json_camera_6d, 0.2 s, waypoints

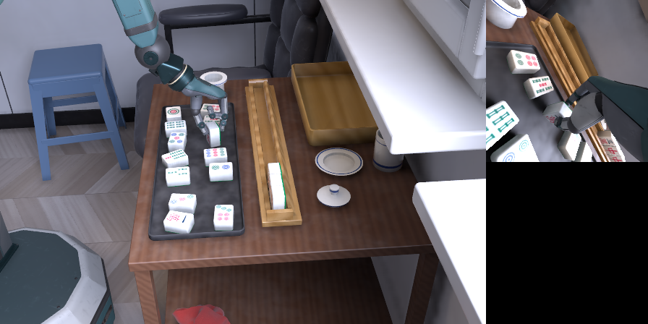R -70 -81 1355, 11 91 40, 95 -22 24, 12, tips 15 27 124, 16 64 125, 6 44 67. Camera 779, -3 -81 -59
{"arm": {"position": [-0.070, -0.081, 1.355], "rotation": [-0.300, -0.355, 0.885, 0.948, -0.215, 0.235], "gripper": 0.012, "thumb": [0.015, 0.027, 0.124], "index": [0.016, 0.064, 0.125], "middle": [0.006, 0.044, 0.067]}}

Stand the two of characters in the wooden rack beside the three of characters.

{"arm": {"position": [-0.069, -0.083, 1.351], "rotation": [0.003, -0.597, 0.802, 0.999, -0.026, -0.024], "gripper": 0.000, "thumb": [0.016, 0.033, 0.123], "index": [0.015, 0.058, 0.124], "middle": [0.006, 0.044, 0.067]}}
